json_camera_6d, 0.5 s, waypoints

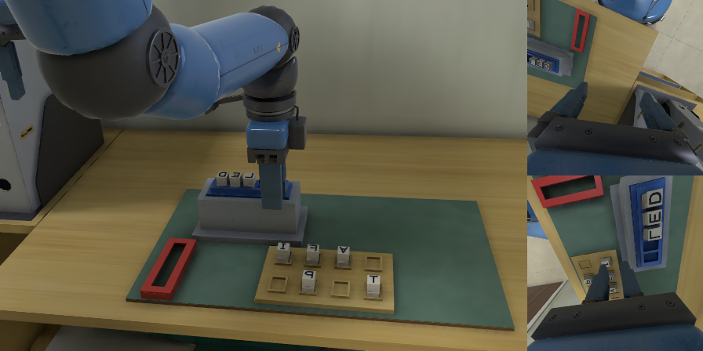R 15 26 815, 5 88 48, 17 -48 86, 25. L -288 -122 798, 5 88 48, -100 4 3, 94. Camera 518, -5 -88 -48
{"right": {"position": [0.015, 0.026, 0.815], "rotation": [-0.985, -0.038, 0.169, 0.166, -0.479, 0.862], "gripper": 0.025}, "left": {"position": [-0.288, -0.122, 0.798], "rotation": [-0.004, 0.477, -0.879, -0.999, 0.040, 0.026], "gripper": 0.094}}

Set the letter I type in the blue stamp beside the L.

{"right": {"position": [0.031, 0.080, 0.811], "rotation": [-0.983, -0.043, 0.176, 0.175, -0.478, 0.861], "gripper": 0.025}, "left": {"position": [-0.289, -0.122, 0.798], "rotation": [-0.004, 0.477, -0.879, -0.999, 0.040, 0.026], "gripper": 0.094}}
